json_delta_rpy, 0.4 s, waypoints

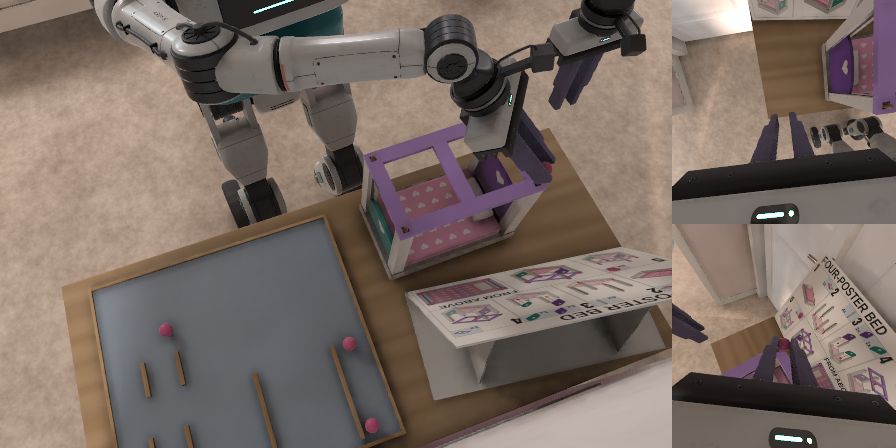R 586 235 268, 44 50 -74, 75 -66 0, 22. L 452 400 176, 10 -1 -99, -7 -100 0, 20. Base. Camera 823 -191 963, -37 15 -92, 41 91 -1

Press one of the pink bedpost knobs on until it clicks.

{"right": {"position": {"x": -0.5, "y": 10.5, "z": -15.8}, "rotation": {"roll": 0.9, "pitch": -0.6, "yaw": 2.0}, "grip": 0.00}, "left": {"position": {"x": 0.0, "y": -0.1, "z": 0.0}, "rotation": {"roll": -0.1, "pitch": 0.0, "yaw": 0.0}}, "base": {"forward": -0.1, "left": -0.1, "turn_left": 0.0}}
